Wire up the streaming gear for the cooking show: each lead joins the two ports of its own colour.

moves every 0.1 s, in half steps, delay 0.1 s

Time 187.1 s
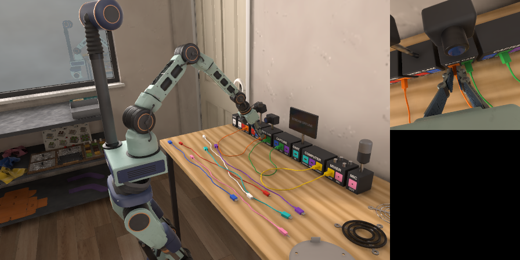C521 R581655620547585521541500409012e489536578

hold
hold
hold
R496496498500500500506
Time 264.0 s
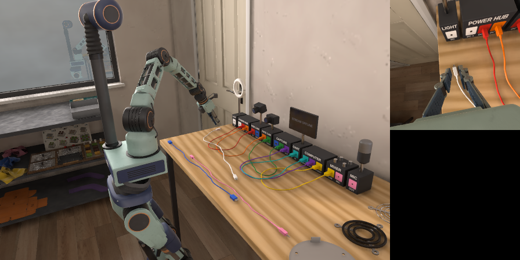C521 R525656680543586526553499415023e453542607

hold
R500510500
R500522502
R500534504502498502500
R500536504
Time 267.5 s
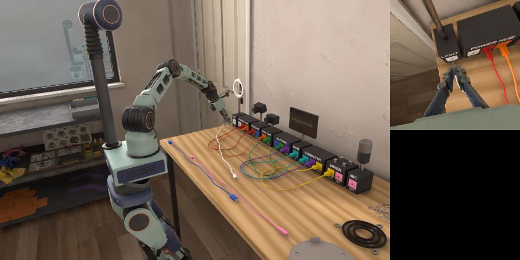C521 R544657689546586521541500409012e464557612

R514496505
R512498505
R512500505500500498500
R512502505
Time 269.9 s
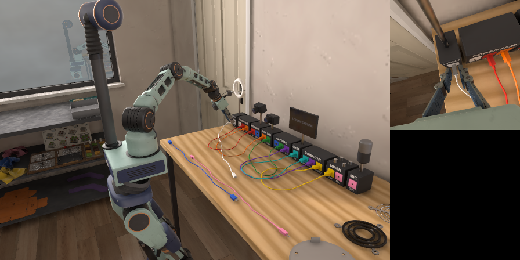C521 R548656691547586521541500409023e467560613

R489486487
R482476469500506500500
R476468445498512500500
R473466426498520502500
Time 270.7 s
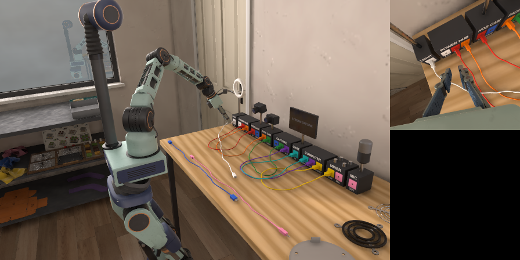C521 R540646666550586511519501402023e453542607

R487492395498536502500
R487494397496536500500
R490496398496534500500
R492496398498534500500
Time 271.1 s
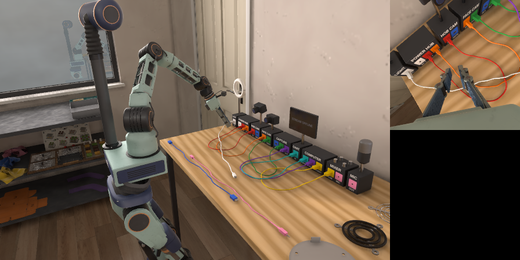C521 R538645643551586497493501400023e445536603

R491498396498536500500
R491500394498536500500
R491502396498534500500
R494502398498534502500
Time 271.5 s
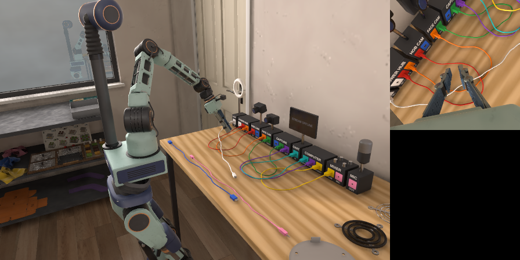C521 R536644621548586484467501406023e441532600

R494502398500534502500
R493504396500534500500
R493506396498534500500
R493508396498534500500
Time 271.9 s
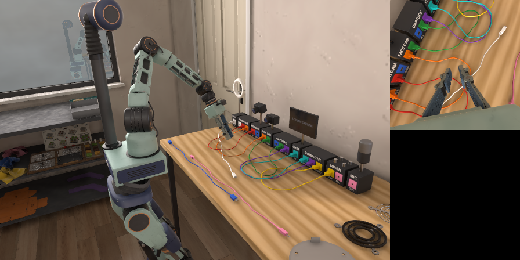C521 R535645598542587473445501417023e441529597

R496508398498534500500
R495508396498534500500
R495510396498534502500
R496512398500534502500
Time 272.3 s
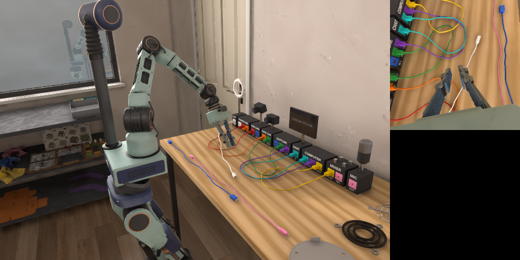C521 R534647575533586463425500434023e444529597

R496516398500534500500
R496518400500534500500
R496522402500534500500
R496524412498530500500
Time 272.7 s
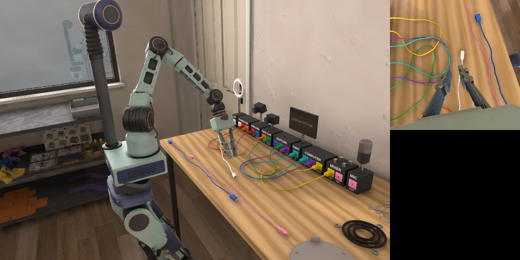C521 R534650553522587456410500456023e454530595

R498526430498522500500
R499526452500516500500
R500518472
R499510488
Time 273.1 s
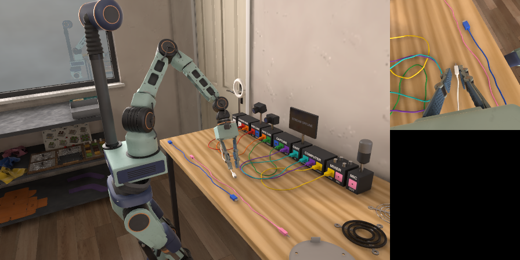C521 R533656539515587453405500470023e465533595

hold
hold
hold
R500508502500506500500
R500518502500512500500
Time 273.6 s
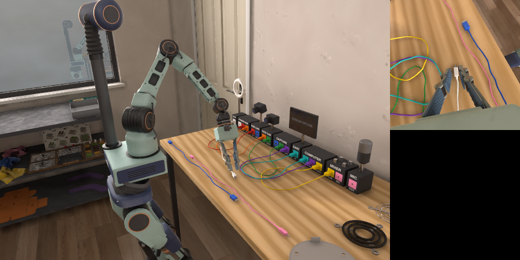C521 R533657538515587453405500470023e466534595

R502526504500516500500
R502530504500518500500
R500524502500512500500
R500516502500506500500
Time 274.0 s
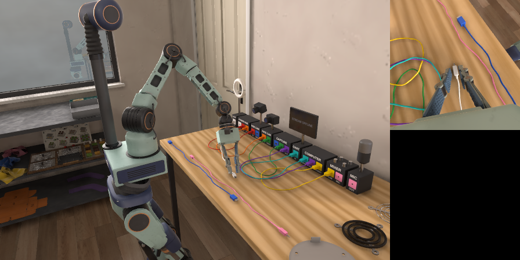C521 R534662539509587451402500481023e470540598

hold
hold
R500504500500500500490
R500504500500500500490
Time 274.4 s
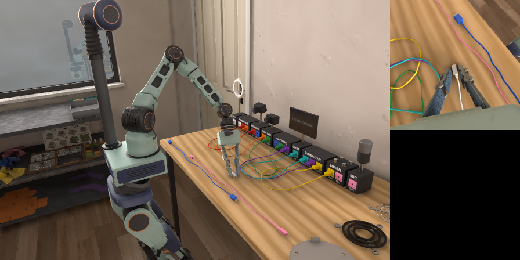C521 R533664539508587451401500484023e471541598

R500504500500500500490
R500502500500498500486
hold
hold
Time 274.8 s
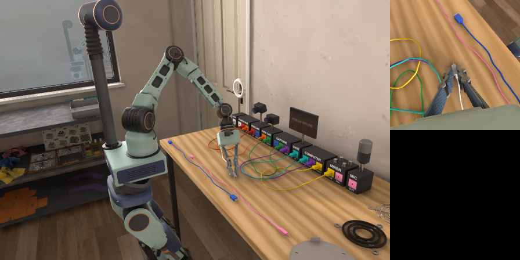C521 R534664539508586450401500484013e471542599

hold
hold
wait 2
R500490506500498500500
R501476516500494500500
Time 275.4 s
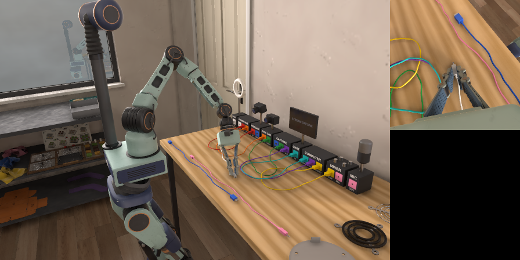C521 R533664539509586450401500483012e471541599

R502460532500486500500
R501454548500478500500
R502456566500472500500
R503462578498466500500
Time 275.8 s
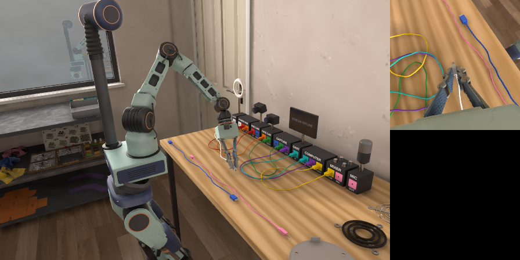C521 R534656546514587452404500473012e463536598

R503470582498464500500
R503476586500466500500
R505480586500466500500
R508482588500466500500
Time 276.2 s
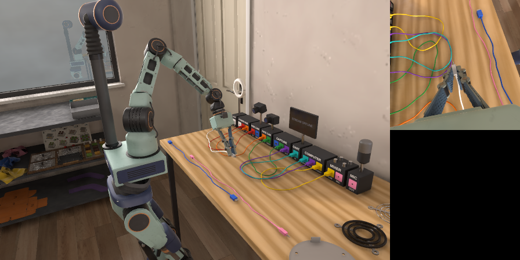C521 R534649564526586457414500449012e450531598

R506486588500464500500
R506488588500464500500
R508490590500464500500
R508492588502466500500
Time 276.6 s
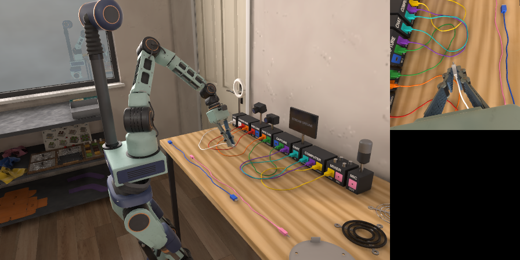C521 R535646583537586465431500428012e443530598

R508494590502464500500
R508494588500466500500
R508496590500464500500
R508498590502464500500
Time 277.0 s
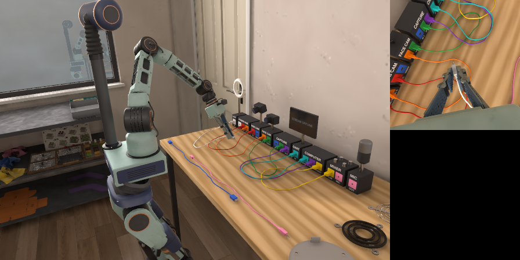C521 R536644603544586475452500412012e441529598

R510498590502466500500
R510500590500466500500
R510504590500464500500
R512504589502464500500
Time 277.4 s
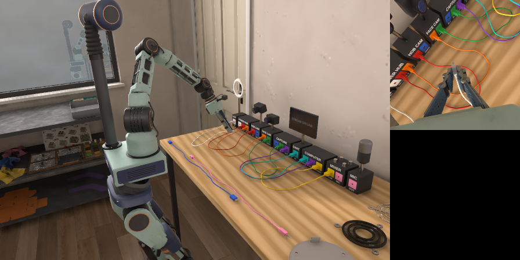C521 R538644623549586487477499403012e442531599

R514504587502464500500
R514508587502464500500
R514510587502464500500
R516512587502466500500
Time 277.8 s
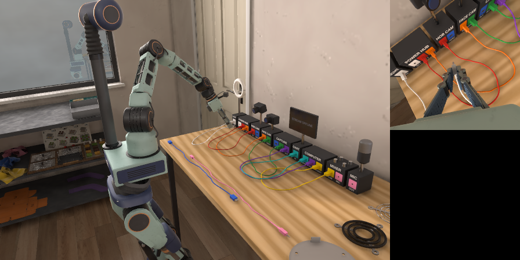C521 R540645643551586501504499400012e448533600

R519516585502466500500
R523522583502466500500
R525526575502470500500
R526528564502476500500
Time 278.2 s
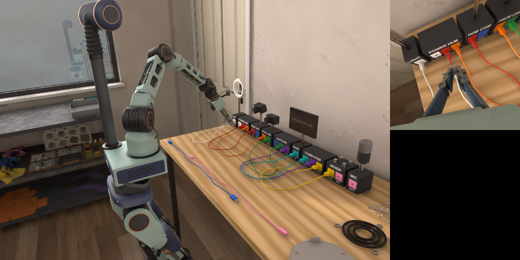C521 R544649662549586514529499404012e457539603

R525528549502486500500
R522528533502494500500
R515520519
R511510509
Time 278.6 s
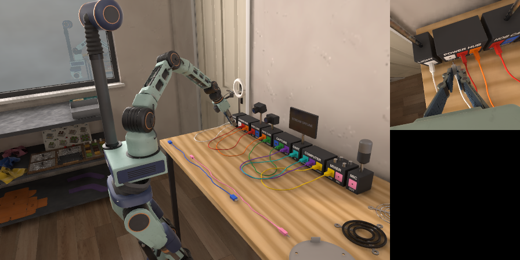C521 R549655673546586520540500408012e466547606

R504504502
R500502500
hold
hold
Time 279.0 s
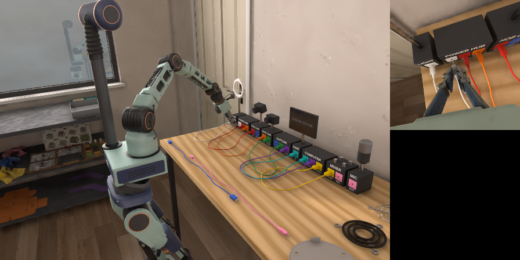C521 R551657674547586521540500409012e467549606

R504500504498498500500
R510502505
R512502507
R512500507
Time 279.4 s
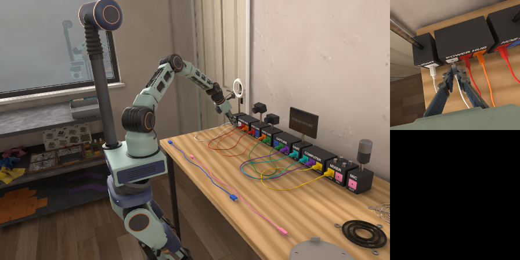C521 R552657675546586520541499409012e468550607

R512500505
R514500505
hold
R510502503
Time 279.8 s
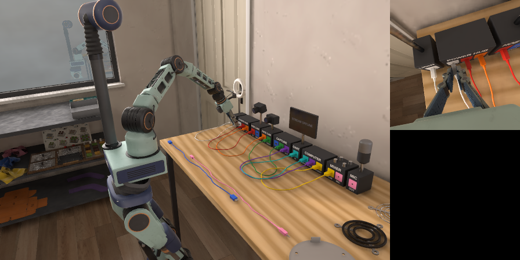C521 R553657676546587520541499409012e470552607

hold
hold
R516502507
R523502509
R525502510
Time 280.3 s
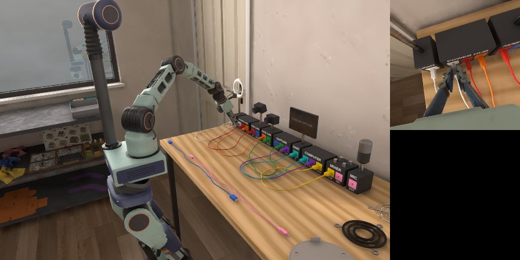C521 R554657676545587520541499409012e470552607

R527502510
R527502510
R518502507
R510502503
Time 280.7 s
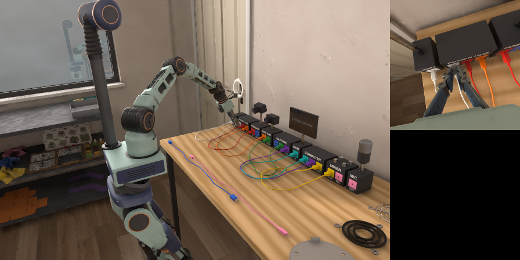C521 R555657677545587519541499409012e472554607

R502502500
R498502498
R496500498
R496500498
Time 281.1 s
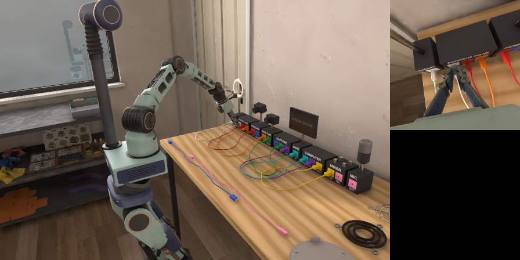C521 R555657676546586521542500409012e471552607

hold
hold
R496500498500500500511
hold
hold
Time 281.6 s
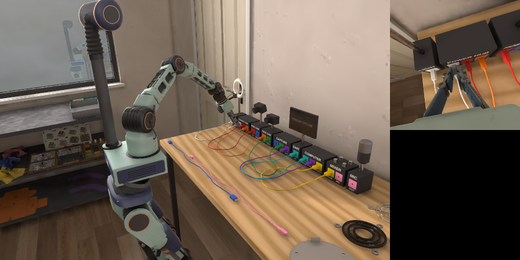C521 R555657676546586521542500409015e470552607

hold
R496496498
R488488495
R473474488500504500500
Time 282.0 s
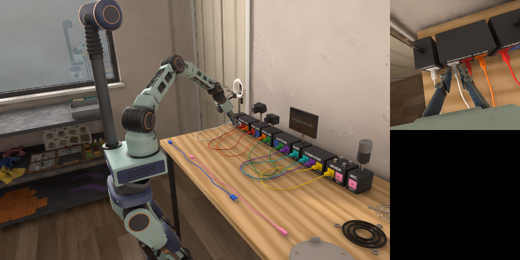C521 R554656676546586521541500409023e470551607

R455460481498508502500
R438454474496514506500
R430458468496520506500
R424468465497524508500
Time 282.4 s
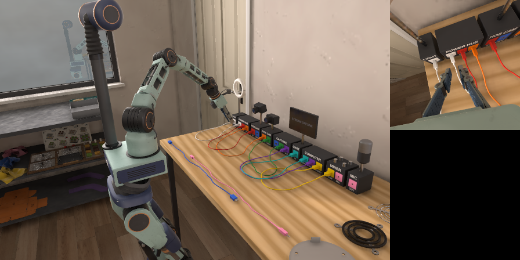C521 R543647671546587516534500406023e461543604

R415476463497524508500
R414482463497526508500
R411488462497526510500
R415496463499526510500
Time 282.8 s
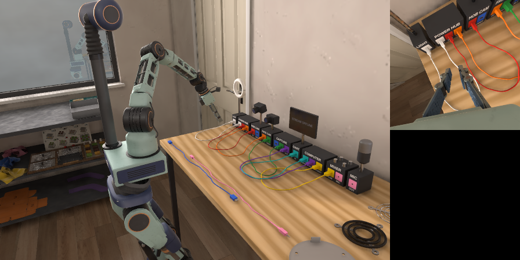C521 R525642663543590507517500401023e448534601

R420500465499524508500
R434502472498518506500
R455502481498512506500
R477502489498508504500
